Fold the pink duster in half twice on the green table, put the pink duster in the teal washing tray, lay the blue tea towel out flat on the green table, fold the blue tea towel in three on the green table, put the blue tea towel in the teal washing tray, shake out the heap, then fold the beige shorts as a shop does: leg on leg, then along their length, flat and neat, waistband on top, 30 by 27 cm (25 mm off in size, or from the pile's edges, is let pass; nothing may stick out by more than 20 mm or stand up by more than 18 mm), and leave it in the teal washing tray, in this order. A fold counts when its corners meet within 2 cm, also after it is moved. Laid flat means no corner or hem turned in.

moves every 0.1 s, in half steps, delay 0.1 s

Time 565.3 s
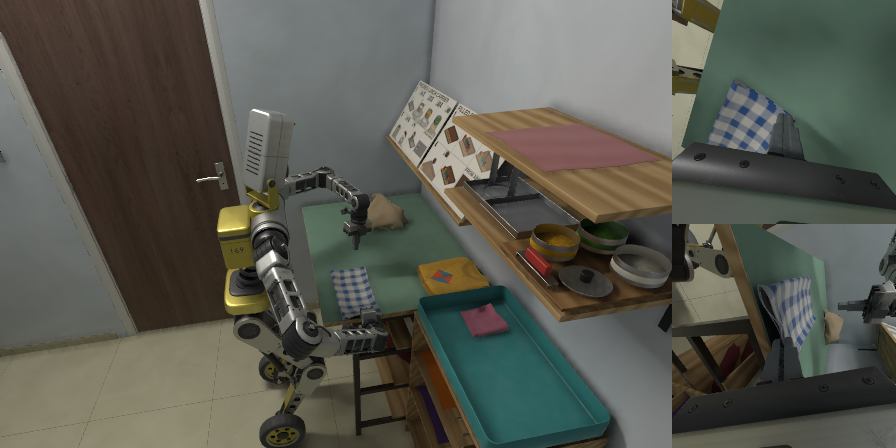C532 R513757500485541590494409541004e469696419 L510742578488599493586514549000e479688644

R499454507481500497500
R500454509481500497500
R500452509481500497500
R500452511481500497500
R500454509481500497500
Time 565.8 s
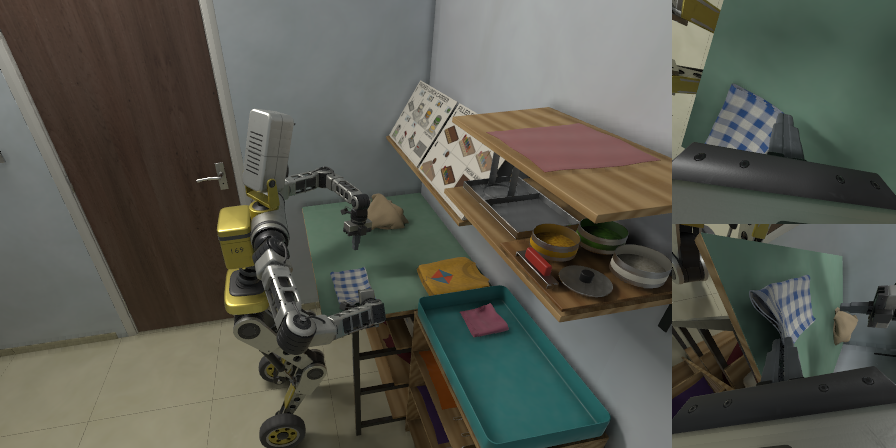C532 R512744503487558581491418557004e466688416 L510742578488599493586514549000e479688644

R498454510482498499500
R498454510484500498500
R500454511486500497500
R500452511486500497500
R498452512484500498500
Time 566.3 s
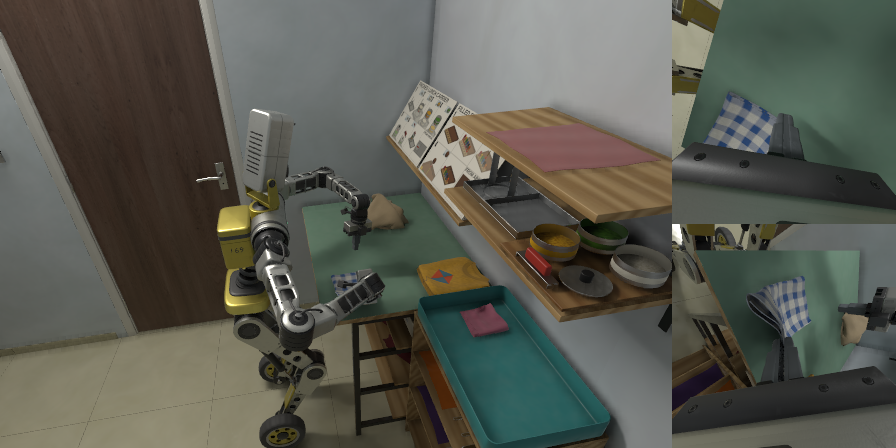C532 R512731505489570570489429569004e467685416 L510742578488599493586514549000e479688644

R498452510484500498500
R500452511486500497500
R500452511486500497500
R500452511484500498500
R500452509484500498500
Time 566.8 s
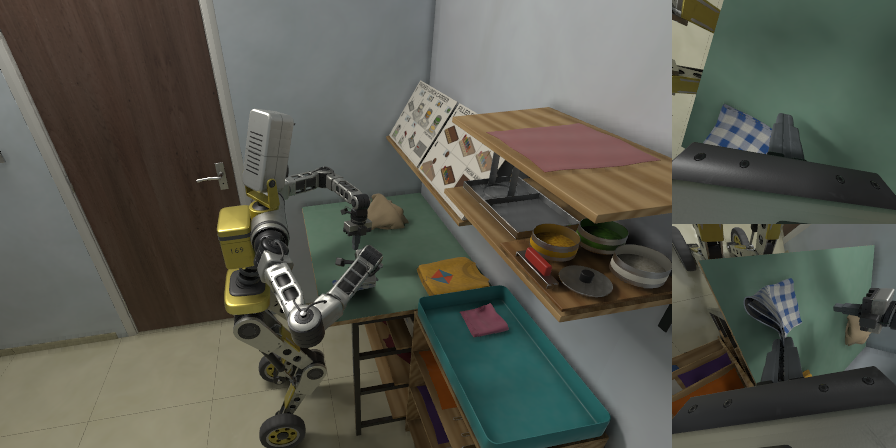C532 R512718508491580559487440579004e474685419 L510742578488599493586514549000e479688644

R501452508486498497500
R501452508488498498500e538484523
R500452509490500498500 Le502490499
R502450510490500498500
R501450508490500498500
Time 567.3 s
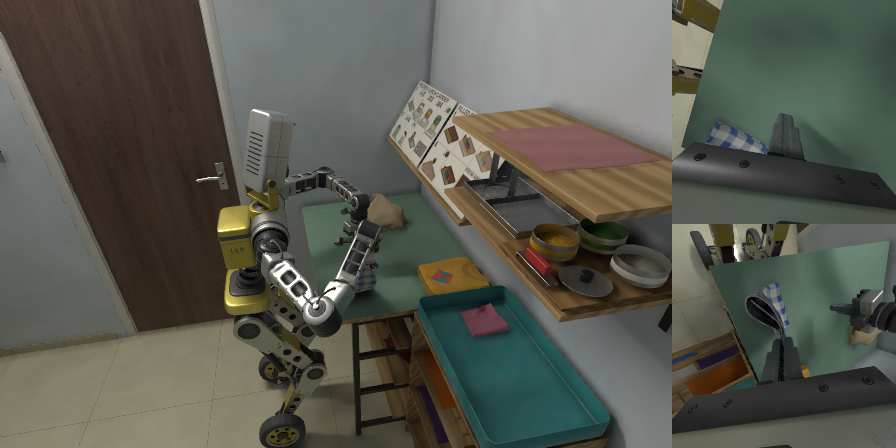C532 R512705511492587549486451586004e484682425 L510742578488599493586514549000e479687644

R503450507491500500500
R502450506491500500500
R505450502491506500500
R506450498491512500500
R507454495493514499500
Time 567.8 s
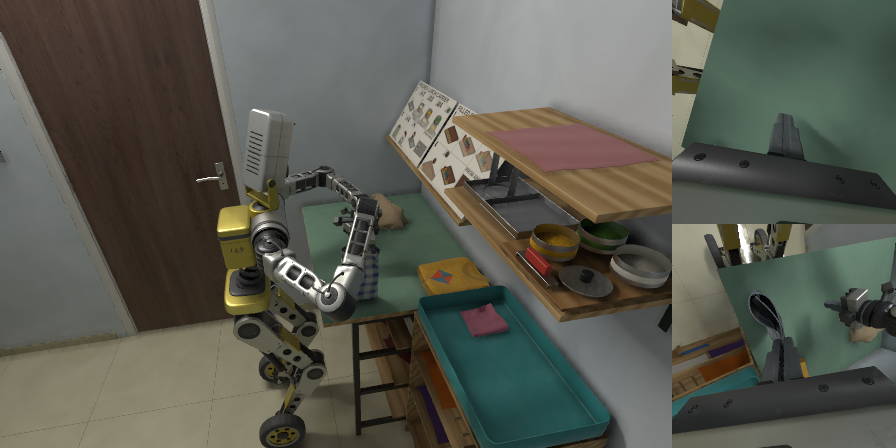C532 R513691512494591541487458590004e493677432 L510742578488599493586514549000e479687644

R506462493496514500500
R506472493497512499500
R505478496497508499500
R503488497
R502498499500502500500
